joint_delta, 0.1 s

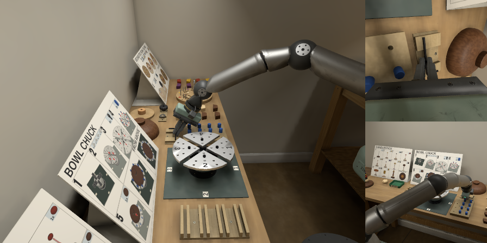R joints 45 68 38 62 -33 32 -102, 752 -305 19, 50 0 -86, 86 0 50, 4. Torso joints 498. Base. Camera 715 541 556, 1 -87 -50, -100 0 -2

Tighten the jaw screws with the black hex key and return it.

R501497501501501502500496 B500500500
